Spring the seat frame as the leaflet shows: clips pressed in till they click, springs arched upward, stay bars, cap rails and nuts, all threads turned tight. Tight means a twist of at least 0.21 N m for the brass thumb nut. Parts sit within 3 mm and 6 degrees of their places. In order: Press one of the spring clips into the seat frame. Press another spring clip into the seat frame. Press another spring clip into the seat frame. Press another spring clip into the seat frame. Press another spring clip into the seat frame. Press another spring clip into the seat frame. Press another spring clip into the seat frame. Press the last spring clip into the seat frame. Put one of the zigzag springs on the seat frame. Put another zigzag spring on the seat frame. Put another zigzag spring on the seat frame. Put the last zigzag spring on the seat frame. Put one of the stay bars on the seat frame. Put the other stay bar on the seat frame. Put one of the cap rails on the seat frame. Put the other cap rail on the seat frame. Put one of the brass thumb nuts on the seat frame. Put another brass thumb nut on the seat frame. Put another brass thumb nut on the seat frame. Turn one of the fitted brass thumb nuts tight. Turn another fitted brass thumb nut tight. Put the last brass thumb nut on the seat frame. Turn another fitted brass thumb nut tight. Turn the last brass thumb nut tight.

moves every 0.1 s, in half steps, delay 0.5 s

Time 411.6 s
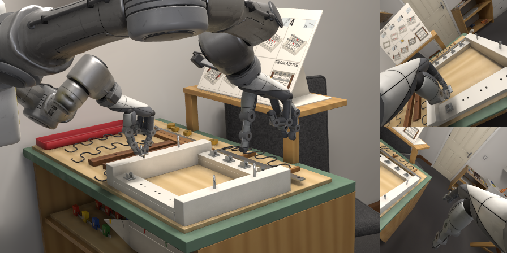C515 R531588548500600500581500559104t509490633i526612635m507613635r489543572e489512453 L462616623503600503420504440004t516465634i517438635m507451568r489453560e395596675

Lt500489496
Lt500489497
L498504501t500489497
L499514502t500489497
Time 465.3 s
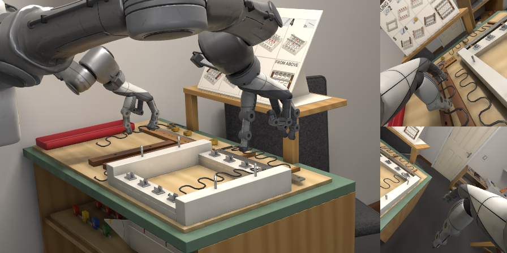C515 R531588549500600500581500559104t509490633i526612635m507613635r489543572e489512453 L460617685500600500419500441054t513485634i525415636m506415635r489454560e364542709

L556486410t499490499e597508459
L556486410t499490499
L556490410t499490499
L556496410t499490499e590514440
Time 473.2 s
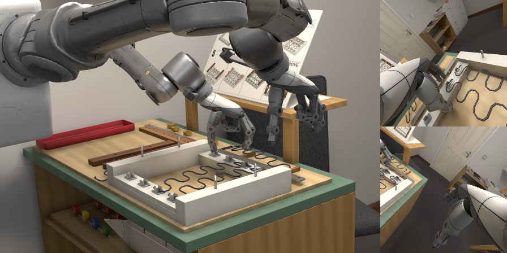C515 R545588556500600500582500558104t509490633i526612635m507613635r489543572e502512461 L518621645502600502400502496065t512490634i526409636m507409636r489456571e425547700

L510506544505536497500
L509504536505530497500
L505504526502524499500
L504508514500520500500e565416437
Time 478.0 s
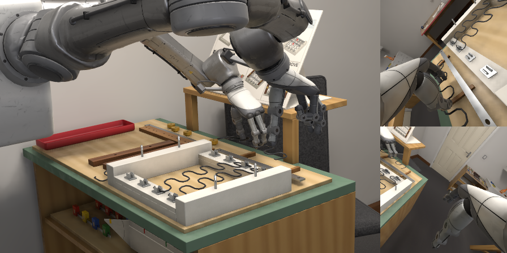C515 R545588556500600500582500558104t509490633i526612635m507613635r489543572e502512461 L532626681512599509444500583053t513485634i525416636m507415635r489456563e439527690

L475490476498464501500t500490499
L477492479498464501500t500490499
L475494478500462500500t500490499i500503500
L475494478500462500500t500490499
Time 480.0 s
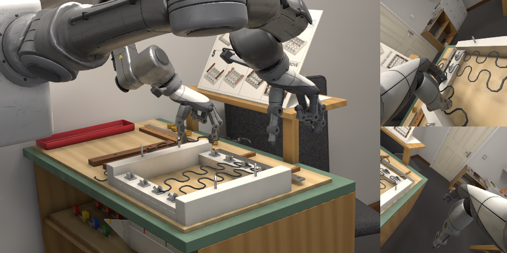C515 R545588556500600500582500558104t509490633i526612635m507613635r489543572e502512461 L496616646498599513402500483053t513485634i526416635m506415635r489453560e433512693

L487520488502474501500t499490499
L489522489502484501500t499490499
L493514494t499490499
L496504499t499490499
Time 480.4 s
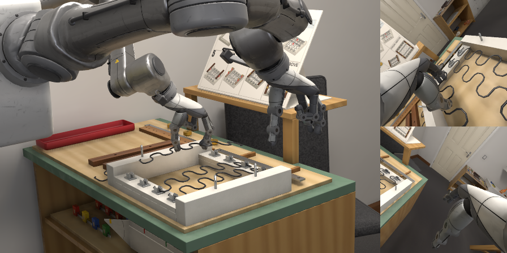C515 R545588556500600500582500558104t509490633i526612635m507613635r489543572e502512461 L492619641495599512410500456053t513485634i526416635m506415635r489453560e440516687

Lt499490499
Lt499490499
L498500501t499490499
L502508501501500504500t499490499e510496486
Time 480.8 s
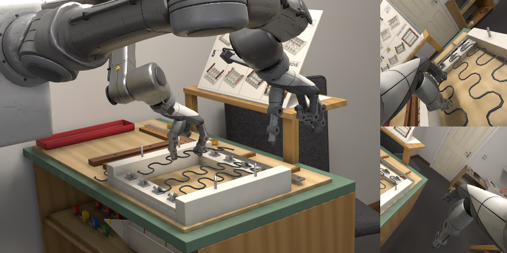C515 R545588556500600500582500558104t509490633i526612635m507613635r489543572e502512461 L490623638492599511419500442053t513485634i526416635m506415635r489453560e443521683

L504516501502498507500t499490499e516502480
L504522501503498505500t499490499e512516487
L500524500501500502500t499490499
L498514501t499490499
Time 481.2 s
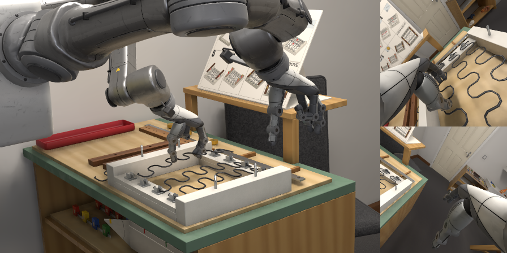C515 R545588556500600500582500558104t509490633i526612635m507613635r489543572e502512461 L490623638492599512419501442053t513485634i526416635m506415635r489453560e443521684

Lt498490499
Lt498490499
Lt498490499
L498500499t499493499i500502500m500504499
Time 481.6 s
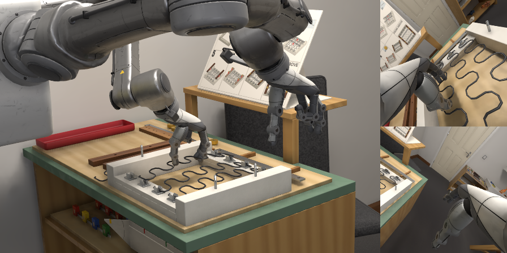C515 R545588556500600500582500558104t509490633i526612635m507613635r489543572e502512461 L491628638489598513419498441053t513485634i526416635m506415635r489453560e446523681

Lt500498500i500501500m500501500
Lt500501500i500499500m500499500
hold
Lt500501500i500499500m500499500
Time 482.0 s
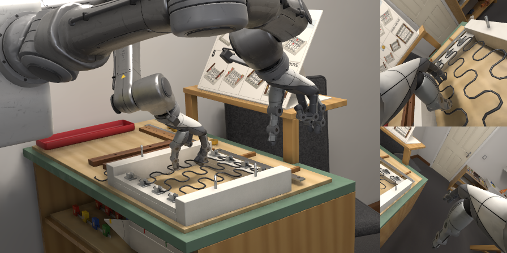C515 R545588556500600500582500558104t509490633i526612635m507613635r489543572e502512461 L491629639488598513419498441053t513485634i526416635m506415635r489453560e446524681

Lt500501500i500499500m500499500
Lt499503500i500496500m500497500
Lt499504500i500496500m500496500
Lt500502500i500495500m500496500r500501503
Lr500503506
L496492501r500503507
L495474503r500501505
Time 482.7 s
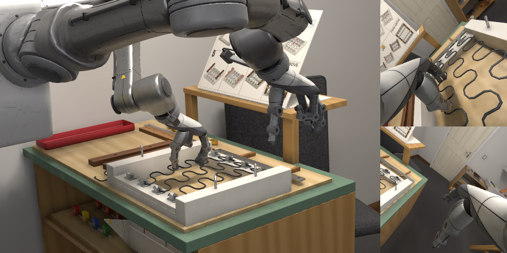C515 R545588556500600500582500558104t509490633i526612635m507613635r489543572e502512461 L491629638488598513419498441057t512487634i526414635m507413635r489453560e446524681

L489456509499500498500r500501504
L464448533495500495500r500500503e457458544
L438454557491500493500r500501503e428460571
L426462573491500493500r500500502e411468581
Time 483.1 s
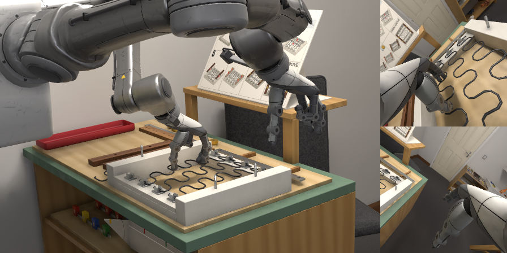C515 R545588556500600500582500558104t509490633i526612635m507613635r489543572e502512461 L491629638488598513419498441064t512490634i526409635m507409635r489455564e446524681

L420470577493498494500e403474579
L420478577493498494500e391486577
L420486577493500494500e379494574
L420504577491500493500e368518569
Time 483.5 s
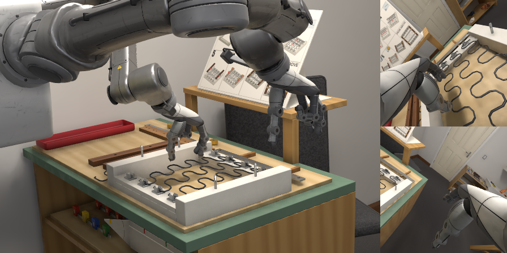C515 R545588556500600500582500558104t509490633i526612635m507613635r489543572e502512461 L486620643491599511419499442065t512490634i526409635m507409635r489456570e437516690

L426524571490500493500e361548565
L441546556e396562544
L460560539e434570527
L480564519e466570517
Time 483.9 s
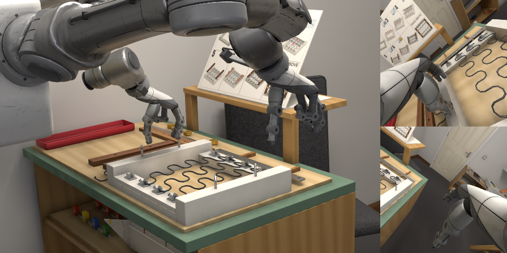C515 R545588556500600500582500558104t509490633i526612635m507613635r489543572e502512461 L470614659496600505419500441065t512490634i526409635m507409635r489456571e413512706

L492554508
L496530501
hold
hold
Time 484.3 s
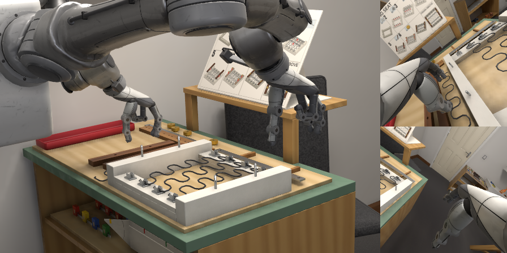C515 R545588556500600500582500558104t509490633i526612635m507613635r489543572e502512461 L457621672500600500419500441065t512490634i526409635m507409635r489456571e391524717

hold
L500514500
L500528500
L500534500499498498500
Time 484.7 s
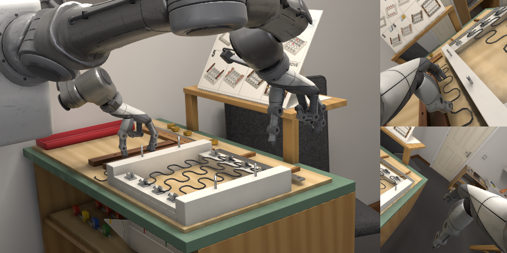C515 R545588556500600500582500558104t509490633i526612635m507613635r489543572e502512461 L455630674500600500419500441065t512490634i526409635m507409635r489456571e389531717

L500530500
L498520499
L499506498
hold
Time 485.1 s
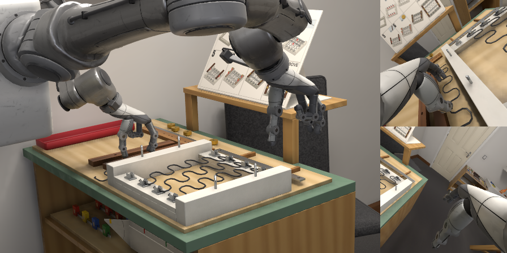C515 R545588556500600500582500558104t509490633i526612635m507613635r489543572e502512461 L455632673500600500419500441065t512490634i526409635m507409635r489456571e390534717

Lt500498500i500502500m500502500
Lt501495500i500505500m500505500
Lt501495500
Lt501495500i500505500m500505500
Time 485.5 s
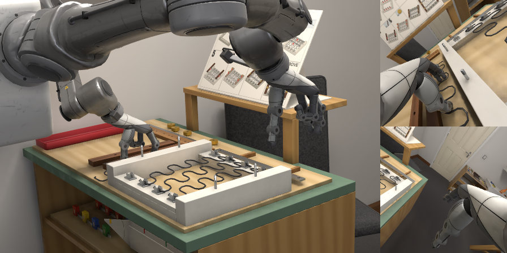C515 R545588556500600500582500558104t509490633i526612635m507613635r489543572e502512461 L456638673501600500420500441065t512490634i526409635m507409635r489456571e390538717

Lt501496500i500505500m500505500
Lt500499500i500501500m500501500
Lt500494500i500501500m500502500r500500499
Lt501489499i499503500m500503499r500500497
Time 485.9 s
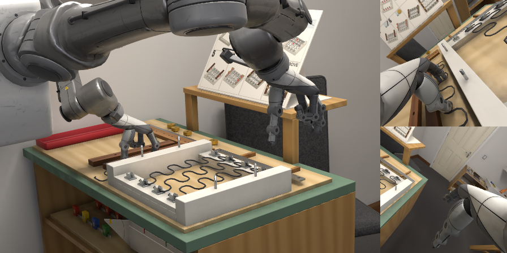C515 R545588556500600500582500558104t509490633i526612635m507613635r489543572e502512461 L456637673501600500420500441059t512487634i526412635m507412635r489456571e391538717

L498496501t501490499
L498482501t501490499i500506499m500506498r500500497e502480501
L498466499t500491499i500506499r500500497e504468501
L497452497t500491499m500506499r500500497
L499442498t500490499r500500497
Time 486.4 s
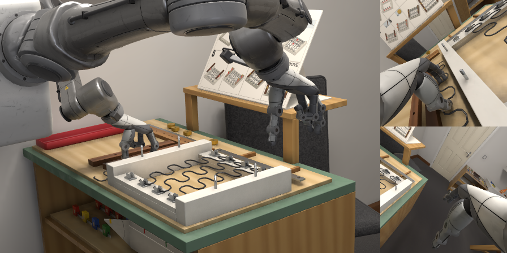C515 R545588556500600500582500558104t509490633i526612635m507613635r489543572e502512461 L456637673501600500420500441055t513485634i526414636m507414636r489456570e391538717

L509428490t500490499r500499497
L522420479499502502500t500490499r500499497e522438489
L539430463t500490499r500499497e551446481
L556450447t500490499e578462474
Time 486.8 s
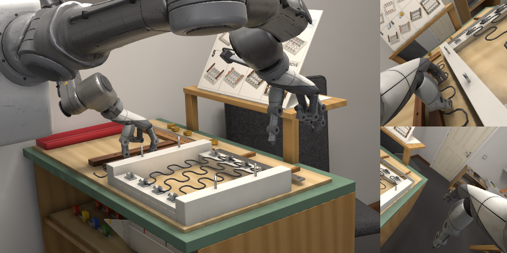C515 R545588556500600500582500558104t509490633i526612635m507613635r489543572e502512461 L456631673501600500420500440054t513485634i526415635m507415635r489456566e390533717

L567476438t500490499r500499498e597488465
L570496437t500490499e600504462
L564516443501502498500t500490499r500498499e590522461
L553532451t500490499e580534460
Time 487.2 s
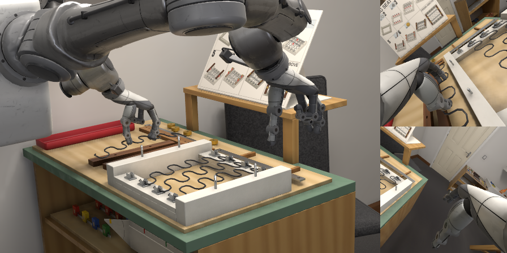C515 R545588556500600500582500558104t509490633i526612635m507613635r489543572e502512461 L461617669500600499419500441054t513485634i526415635m507415635r489455562e393522716

L532542467t500490499
L513540485t500490499
L503524497t500490499
L498508499t500490499
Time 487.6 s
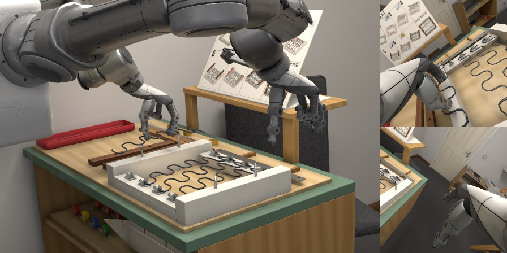C515 R545588556500600500582500558104t509490633i526612635m507613635r489543572e502512461 L475615656500600500419500442054t513485634i526415635m507415635r489454561e413522708

Lt500489499
Lt500490499
L498500501t500490499
L499508504496498501500t500490499
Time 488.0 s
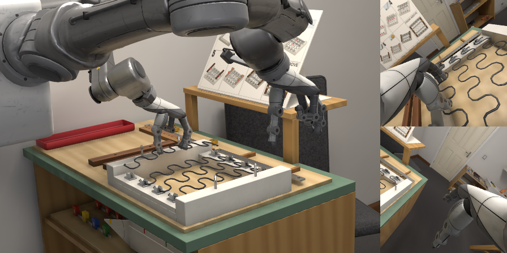C515 R545588556500600500582500558104t509490633i526612635m507613635r489543572e502512461 L480623652500600500419500442054t513485634i526415635m507415635r489453560e421529704

L501516504494496500500t500489499
L499522504t500489499
L498524501498500499500t500489499
L498516499498500499500t500490499i500504500
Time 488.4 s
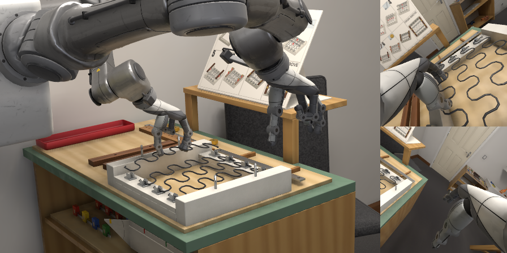C515 R545588556500600500582500558104t509490633i526612635m507613635r489543572e502512461 L480623652501600500419500442054t513485634i526415635m507415635r489453560e421529704

Lt500490499
Lt500490499
L498498501t500490499
Lt500492500i500503500m500504500
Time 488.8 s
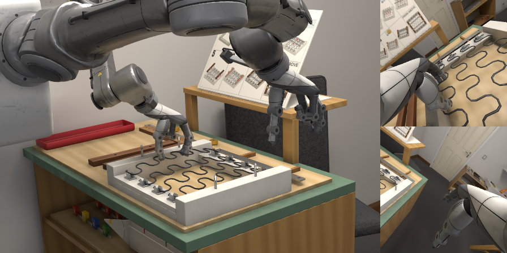C515 R545588556500600500582500558104t509490633i526612635m507613635r489543572e502512461 L481628652500600497420498441054t513485634i526415635m507415635r489453560e420533705

Lt500497500i500501500m500501500
Lt500501500i500499500m500499500
hold
Lt500501500i500499500m500499500
Li500499500m500499500
Lt500503500i500497500m500497500
Lt499504500i500496500m500496500
Lt500503500i500496500
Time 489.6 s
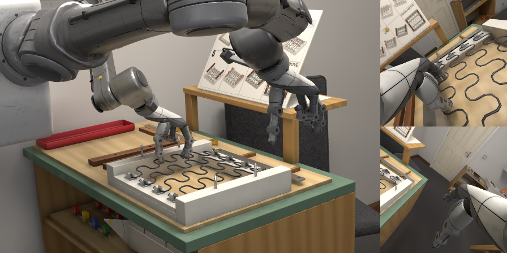C515 R545588556500600500582500558104t509490633i526612635m507613635r489543572e502512461 L481628652500600496420498440058t512487634i526414636m507413635r489453560e420534705

Lt500501500m500498500r500502505
L498496499t500498500i500502500m500502500r500504511
L502482501t501494500i500506500m500506500r500503510e505478495
L510468503t501491500i500510500m500509500
L540470511502500501500t502489500i500511500m500511500
L572482516t502489500i500511500m500511500
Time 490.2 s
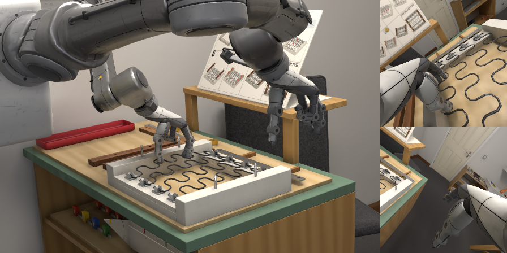C515 R545588556500600500582500558104t509490633i526612635m507613635r489543572e502512461 L481628652500600496420498440064t512490634i526409636m507410635r489454561e420534705

L594492522502500501500t502491500i499505500m500505500e539488472
L598496521502502499500t500497500i499504500m500504500e542494468
L597496523t500497500i500502500e543496466
L597496523i500503499m500503499
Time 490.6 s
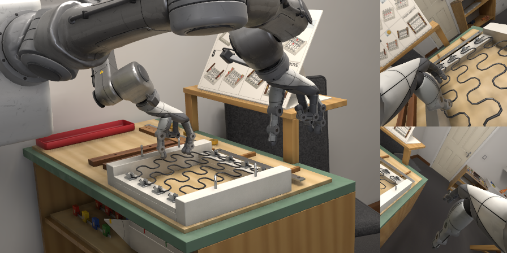C515 R545588556500600500582500558104t509490633i526612635m507613635r489543572e502512461 L485624653500600497420498440047t513482634i526419636m507419635r489457571e421529704

L597502523502500499500t500493499i500505499m500504499r500500497
L595510523t500500499i500501500m500501500r500500501e547522457
L592520520t500501500i500499500m500499500r500500501e548528455
L584530519503500497500t500502501e545542452
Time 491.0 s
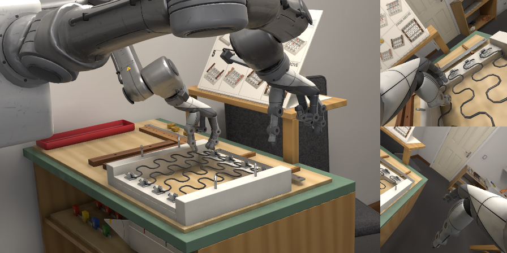C515 R545588556500600500582500558104t509490633i526612635m507613635r489543572e502512461 L505623658499600498419498441033t514474634i525426636m507426636r489457571e430527698

L556538514i500498500e531546463
L529538508
L510526503
L499508502
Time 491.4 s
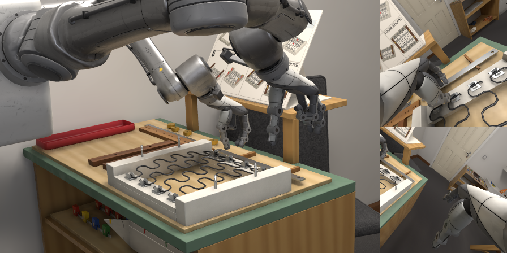C515 R545588556500600500582500558104t509490633i526612635m507613635r489543572e502512461 L526625662499600499419498441028t515472634i526428635m507428635r489457571e439530689

hold
hold
L498510499
L498522499
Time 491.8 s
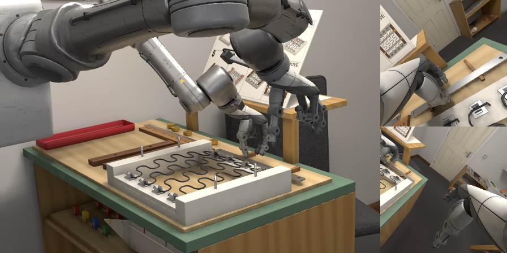C515 R545588556500600500582500558104t509490633i526612635m507613635r489543572e502512461 L535633664500600500419499441030t515472635i526426635m507426635r489457571e444537684

L496526499500502500500
L496524499
L496514499
hold
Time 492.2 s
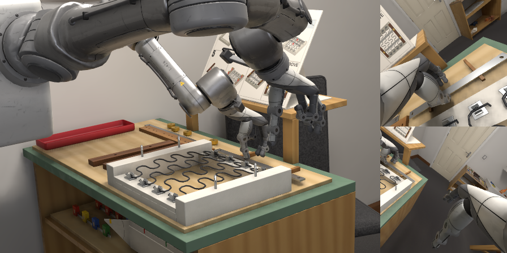C515 R545588556500600500582500558104t509490633i526612635m507613635r489543572e502512461 L535634664500600500419500441030t515472635i526426635m507426635r489457571e444538684

L498498501
Lt501497499i500501500m500501500
Lt501494500i500504501m500504501
Li500504500
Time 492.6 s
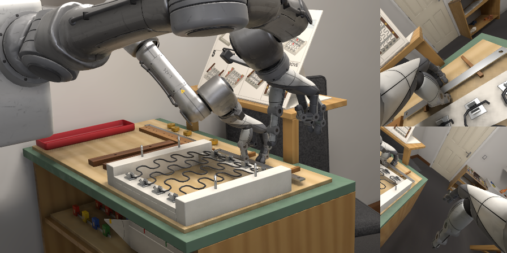C515 R545588556500600500582500558104t509490633i526612635m507613635r489543572e502512461 L535639664500600500419500442030t515472635i526426635m507426635r489457571e444542683

Li500505500m500505500
Lt501496500i500506500m500506500
Lt501495500i500505500m500506500
Lt500499500i500501500m500501500
Lt501492498i499503499m500503498r500500499
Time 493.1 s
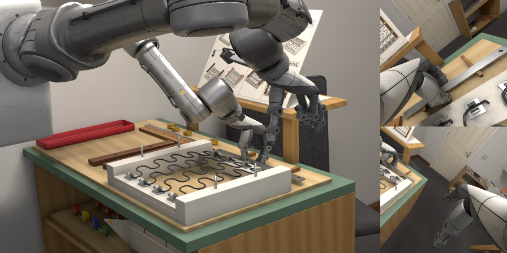C515 R545588556500600500582500558104t509490633i526612635m507613635r489543572e502512461 L535639664500600500419500442022t516468634i526429636m507429636r489457571e444543683

Lt502485495i499506498m499506497r500500497
Lt502480493i499509497m499509496
L498496499t502481493r500500497
L496480499t502481494i498510497m500511496r500500497
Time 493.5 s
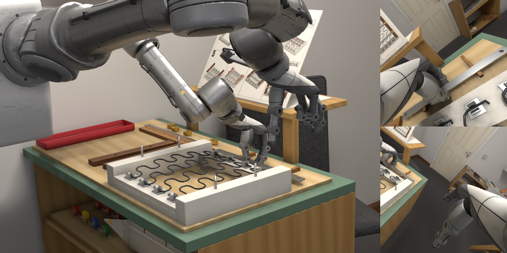C515 R545588556500600500582500558104t509490633i526612635m507613635r489543572e502512461 L535639664500600500419500442018t516467635i526433636m507433636r489457571e444542683

L492458498t502481494r500500497e501470504
L484432491t502481494r500500497e495446511
L472414482t502481494m499510496r500499497e489432516
L461406475499500498500t502481494r500499497e482428520
L451410468t502481494r500499497e478432521
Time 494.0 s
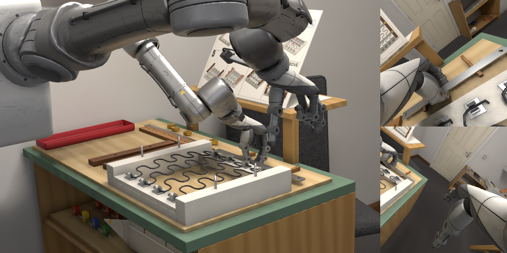C515 R545588556500600500582500558104t509490633i526612635m507613635r489543572e502512461 L535639664500600500419500442015t516464634i526433636m507433636r489456568e444542683

L438430455498500499500t501481494r500499497e478448519
L426452446498500501500t501480494e481462515
L415476439496500501500t501480494r500499499e487476509
L412488436t501480493r500499499e489490509
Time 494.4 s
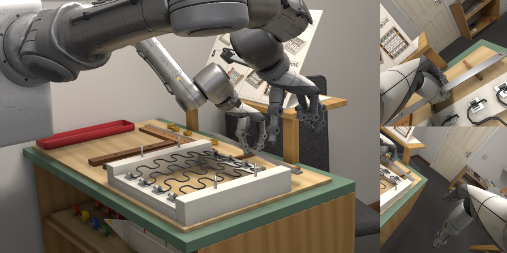C515 R545588556500600500582500558104t509490633i526612635m507613635r489543572e502512461 L531625662501600500419501442015t516464634i525433636m507434636r489456564e441529687

L410494435t501481493e498498501
L410494435498500499500t501481493
L412496436t501481493e505504495
L412496436t501481494e511506491
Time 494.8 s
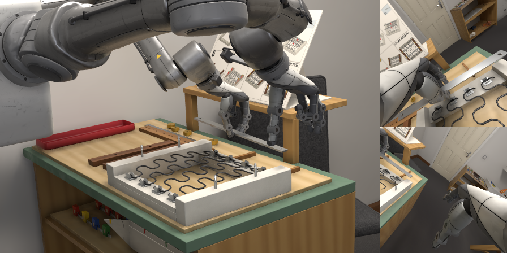C515 R545588556500600500582500558104t509490633i526612635m507613635r489543572e502512461 L518612652502600499419501441015t516464635i525433636m507434636r489455561e436520691

L413498438498502501500t501481494e514508485
L421504442t501481494i499510497e516518486
L445514460t501481494e517526484
L471522479t501480493e513524491
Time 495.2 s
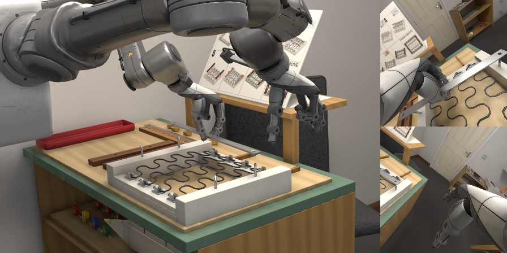C515 R545588556500600500582500558104t509490633i526612635m507613635r489543572e502512461 L500611638503600497419501441015t516464634i525433636m507434636r489454560e435520692

L487524494t501480493e505524495
L494520498498500499500t501480493e502516501
L496510499t501480493
Lt500480493
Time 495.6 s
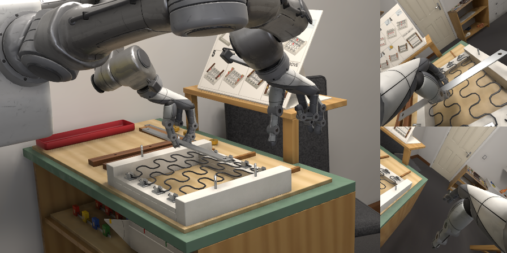C515 R545588556500600500582500558104t509490633i526612635m507613635r489543572e502512461 L484612626503600496419501442015t516465635i525433636m507434636r489454560e439524689

Lt500481494
Lt500481494
L498498501t500481493
L498504501498500499500t500480493
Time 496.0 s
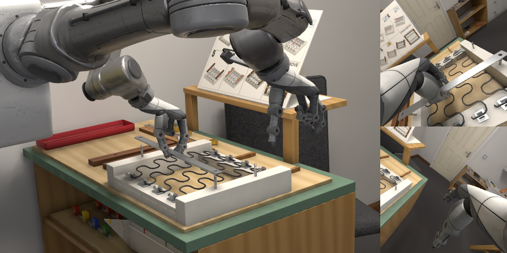C515 R545588556500600500582500558104t509490633i526612635m507613635r489543572e502512461 L482617625503600496419500442015t516465634i525433636m507434636r489454560e440527689

L496512501497502497500t500480493
L496518501t500481494
L495518503t500481494
L498510501t500481494
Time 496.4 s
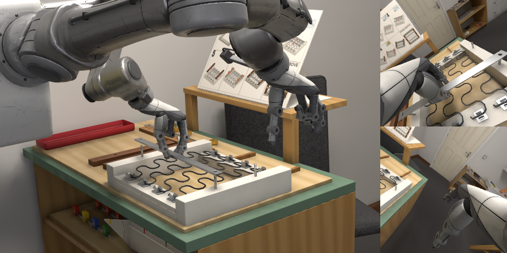C515 R545588556500600500582500558104t509490633i526612635m507613635r489543572e502512461 L482617624503600496419500442015t516465635i525433636m507434636r489454560e440527689

L498502499t500481493
Lt500480493
Lt500480493
L498498501t500481494
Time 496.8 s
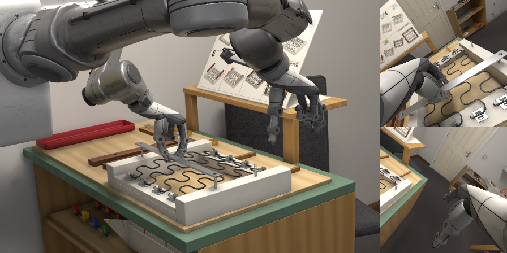C515 R545588556500600500582500558104t509490633i526612635m507613635r489543572e502512461 L481620625504600494418500443015t516465634i525433636m507434636r489454560e439531690

L498506501t500481494
L498516499t500481494
L496522499t500480493
L496522501t500480493e504518495
